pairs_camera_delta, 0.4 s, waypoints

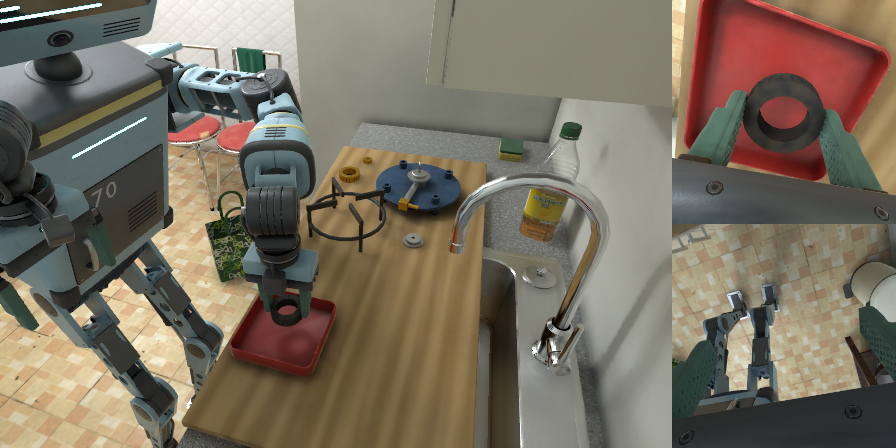R -346 81 563, 2 79 62, -41 57 -71, 110. L -85 143 755, 2 78 63, 98 12 -18, 56. Base. Camera 669, -2 -79 -62

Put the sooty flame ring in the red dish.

R: position x=+0 y=-1 z=+0 | L: position x=-5 y=+7 z=-4 rotation rx=-0.3 ry=+0.0 rz=+0.0 grip=-10
